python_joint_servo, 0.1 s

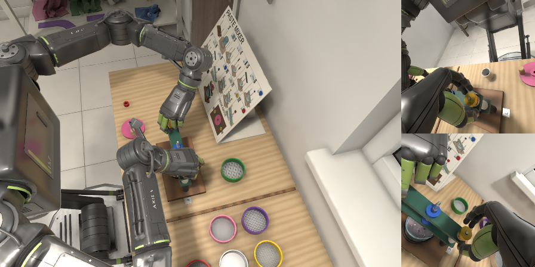R joints 82 41 -82 131 48 -91 81, 422 -93 162, 3 0 -100, 99 11 3, 37, tips 15 21 124, 24 73 125, 6 73 125, -10 40 65, -21 38 58. L joints 83 29 -80 83 122 -94 -85, 425 78 162, -2 -2 -100, 78 62 -3, 38, tips 15 -20 124, 24 -73 125, 6 -73 126, -10 -40 66, -21 -40 59. Torso joints 383. Base. Camera 366 -435 916, 15 51 -85, 97 -26 2
right.servo_j([1.426, 0.710, -1.436, 2.291, 0.841, -1.584, 1.419])
right.gripper.move(0.037)
right.move_thumb(0.015, 0.021, 0.124)
right.move_index(0.024, 0.073, 0.125)
right.move_middle(0.006, 0.073, 0.125)
right.move_ring(-0.010, 0.040, 0.065)
right.move_little(-0.021, 0.038, 0.058)
left.servo_j([1.445, 0.503, -1.392, 1.440, 2.121, -1.635, -1.491])
left.gripper.move(0.038)
left.move_thumb(0.015, -0.020, 0.124)
left.move_index(0.024, -0.073, 0.125)
left.move_middle(0.006, -0.073, 0.126)
left.move_ring(-0.010, -0.040, 0.066)
left.move_little(-0.021, -0.040, 0.059)
torso.move(0.383)
base.move(0.000, 0.000, 0.000)

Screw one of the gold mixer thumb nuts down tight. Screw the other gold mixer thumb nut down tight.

right.servo_j([1.419, 0.858, -1.422, 2.260, 0.989, -1.226, 0.923])
right.move_middle(0.006, 0.074, 0.125)
right.move_ring(-0.010, 0.040, 0.066)
right.move_little(-0.020, 0.039, 0.058)
left.servo_j([1.435, 0.653, -1.397, 1.623, 2.073, -1.358, -1.132])
left.gripper.move(0.039)
left.move_thumb(0.015, -0.019, 0.124)
left.move_index(0.024, -0.074, 0.125)
left.move_little(-0.021, -0.039, 0.060)
